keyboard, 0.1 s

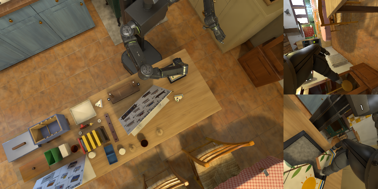R 292 1300 487, 20 98 9, -41 0 91, 47, tips 13 -2 105, 13 79 106, 5 38 52, -9 36 47, -18 35 43. L 657 1212 684, 76 64 11, -14 0 99, 54, tips 12 7 104, 12 -85 105, 5 -36 62, -8 -34 55, -18 -33 50. Base. Camera 2203, 0 98 17, 100 0 0

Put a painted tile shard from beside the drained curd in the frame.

R> d2 f2 w1 x15 L> x1
